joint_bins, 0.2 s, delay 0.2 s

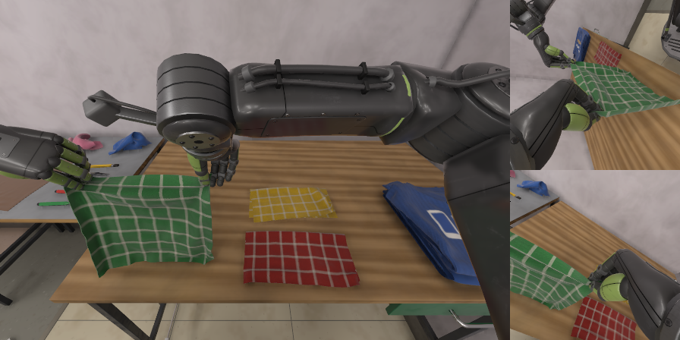R joints 117 7 -82 105 77 -93 101, 416 98 1051, 6 15 -99, 100 -1 6, 0, tips 15 47 123, 23 53 126, 3 48 126, -12 47 122, -28 49 109. L joints 118 85 -89 103 131 -82 -84, 413 348 1049, 50 -8 -86, 16 99 0, 0, tips 12 -46 123, 22 -49 125, 5 -53 128, -13 -47 122, -28 -49 109. Torso joints 311. Base. Head 0 36. Camera 124 3 1295, 80 0 -60, 0 -100 0

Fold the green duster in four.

122 129 123 123 121 134 123 0 128 128 128 128 128 128 128 128 128 128 128 128 128 128 128 121 125 125 125 125 138 123 0 128 128 128 128 128 128 128 128 128 128 128 128 128 128 128 128 128 128 128 128 128
